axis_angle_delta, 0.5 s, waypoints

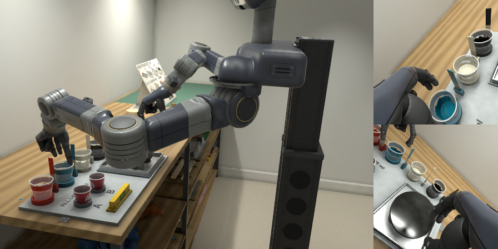R 396 -78 172, 0 0 -100, 99 11 0, 33, tips 15 23 125, 24 71 126, 7 70 125, -10 40 66, -21 39 59. L 605 170 110, -12 -17 -98, -83 56 1, 76, tips 15 -1 125, 24 -92 125, 6 -92 126, -10 -41 66, -22 -40 59. Base. Camera 6 1075 538, 21 -93 -29, -97 -23 4

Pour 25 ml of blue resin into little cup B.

right position: -0.1 0.0 0.0; gripper: 3.3; thumb: 0.0 0.0 0.0; index: 0.0 0.0 0.0; middle: 0.0 0.0 0.0; ring: 0.0 0.0 0.0; little: 0.0 0.0 0.0
left position: -7.9 4.8 5.9; rotation: 0.59 -0.33 0.74 11.8; thumb: 0.0 0.0 0.0; index: 0.0 0.0 0.0; middle: 0.0 0.0 0.0; ring: 0.0 0.0 0.0; little: 0.0 0.0 -0.1
base: 0.0 0.0 0.0
